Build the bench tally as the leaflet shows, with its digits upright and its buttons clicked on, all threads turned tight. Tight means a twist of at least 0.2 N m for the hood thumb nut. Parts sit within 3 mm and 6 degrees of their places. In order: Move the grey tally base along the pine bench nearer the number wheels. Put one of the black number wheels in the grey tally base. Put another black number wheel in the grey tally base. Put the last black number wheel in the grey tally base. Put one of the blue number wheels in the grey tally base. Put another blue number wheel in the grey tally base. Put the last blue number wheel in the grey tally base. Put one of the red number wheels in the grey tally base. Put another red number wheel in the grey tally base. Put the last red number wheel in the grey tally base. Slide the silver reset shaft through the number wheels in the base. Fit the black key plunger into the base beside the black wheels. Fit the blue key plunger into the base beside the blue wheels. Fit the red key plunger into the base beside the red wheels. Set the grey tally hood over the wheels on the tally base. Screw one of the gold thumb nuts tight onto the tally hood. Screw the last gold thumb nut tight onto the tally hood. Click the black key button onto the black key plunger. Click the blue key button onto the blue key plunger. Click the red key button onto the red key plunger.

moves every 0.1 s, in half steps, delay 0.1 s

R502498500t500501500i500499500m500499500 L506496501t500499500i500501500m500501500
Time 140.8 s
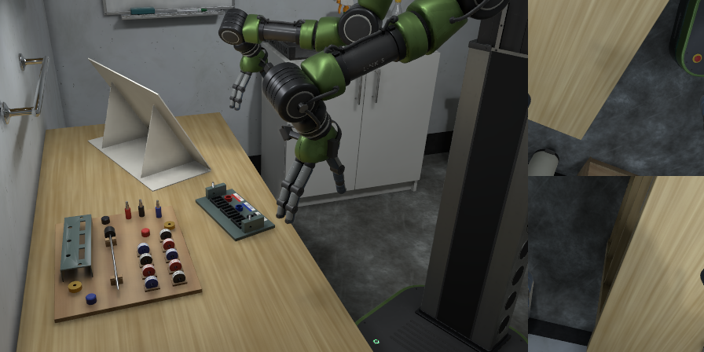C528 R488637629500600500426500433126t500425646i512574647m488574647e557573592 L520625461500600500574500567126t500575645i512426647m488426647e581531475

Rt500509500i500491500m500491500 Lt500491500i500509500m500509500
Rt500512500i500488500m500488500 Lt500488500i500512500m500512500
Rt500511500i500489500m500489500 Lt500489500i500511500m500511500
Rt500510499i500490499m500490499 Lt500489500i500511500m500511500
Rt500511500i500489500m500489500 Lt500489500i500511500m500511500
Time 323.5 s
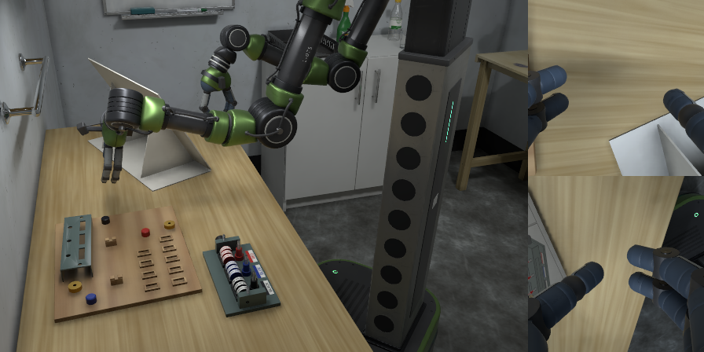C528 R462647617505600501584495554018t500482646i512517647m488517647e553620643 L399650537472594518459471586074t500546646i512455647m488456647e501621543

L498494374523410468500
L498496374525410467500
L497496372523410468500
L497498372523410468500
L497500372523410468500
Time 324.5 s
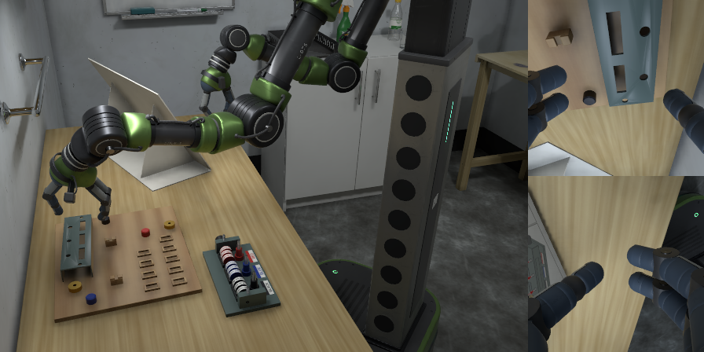C528 R462647617505600501584495554018t500482646i512517647m488517647e554620644 L397652488490595529402495481074t500546646i512455647m488456647e490611525

L503506466
hold
hold
hold
hold
L493512511500502500500
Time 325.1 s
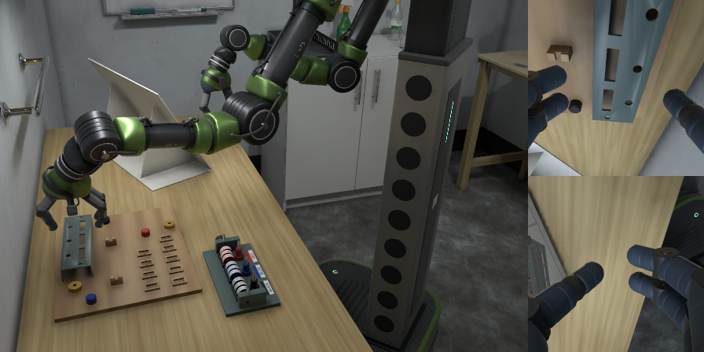C528 R462647617505600501584495554018t500482646i512517647m488517647e554620644 L397653483491595529405500470074t500546646i512455647m488456647e489610524

L486528517500504500500
L486546517
L491556511
L498562504
L502560502
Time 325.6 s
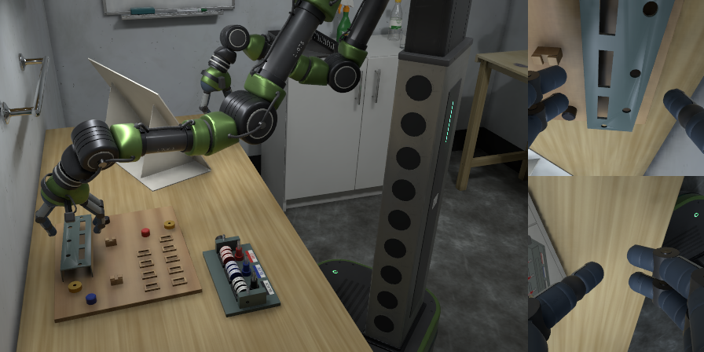C528 R462647617505600501584495554018t500482646i512517647m488517647e554620644 L395661485491595530404500471074t500546646i512455647m488456647e488609524

L502544502
hold
hold
Lt500496500i500504500m500504500
Lt500488500i500512500m500511500
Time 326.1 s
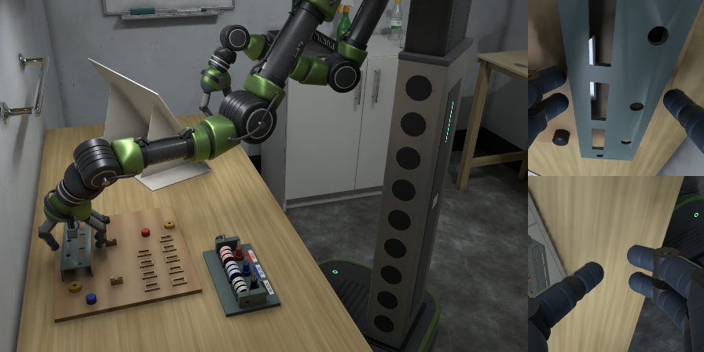C528 R462647617505600501584495554018t500482646i512517647m488517647e554620644 L395668486491595529404500471074t500546646i512455647m488456647e487609524

Lt500496500i500503500m500503500
Lt500498500i500502500m500502500
Lt500499500i500501500m500501500
Lt500491499i500507499m500507499
Lt500497500i500503500m500503500
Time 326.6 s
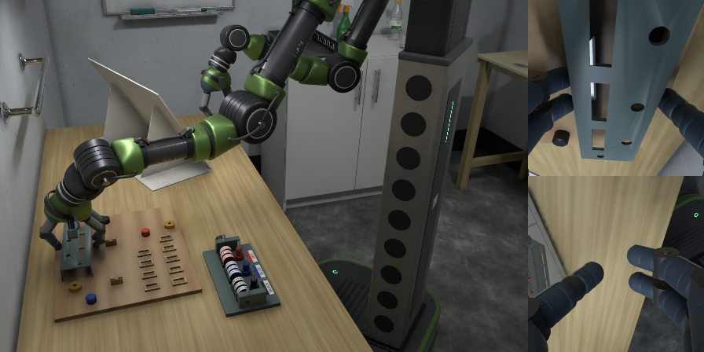C528 R462647617505600501584495554018t500482646i512517647m488517647e554620644 L395668486491595529404500471060t500539646i512462647m488462647e487609524

hold
Lt500493498i500506499m500506499
Lt500485497i500511498m500511498
Lt500483496i500513498m500513498
Lm500513498
Lt500483497i500514498m500514498
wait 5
L504492500
L510474499
L520452500
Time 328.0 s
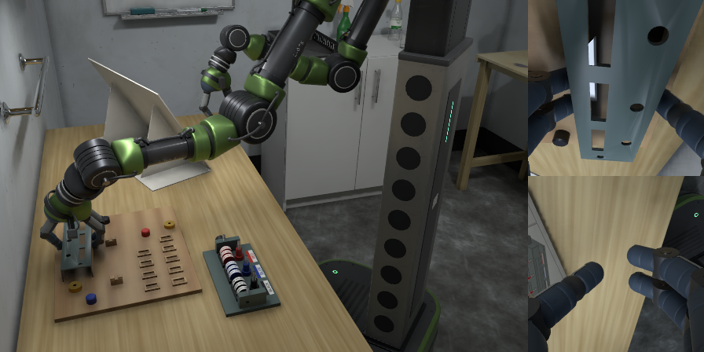C528 R462647617505600501584495554018t500482646i512517647m488517647e554620644 L395667486491595529404500471054t500535645i512464646m488464647e488610524

L540424498
L562404496
L588400493
L606406492
L622422490
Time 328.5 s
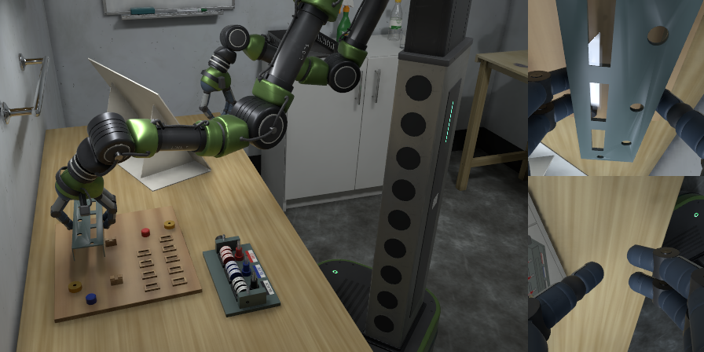C528 R462647617505600501584495554018t500482646i512517647m488517647e554620644 L407651484491595529404499471054t500535645i512464646m488464647e496615527

L632436489
L638454490
L640468490
L624484492
L600494492
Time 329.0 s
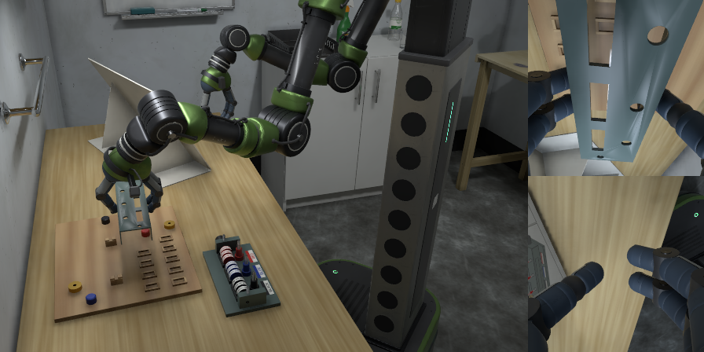C528 R462647617505600501584495554018t500482646i512517647m488517647e553620644 L433642482490595529404499471054t500535645i512464646m488464647e509621531

L564500496
L534502499
hold
hold
hold
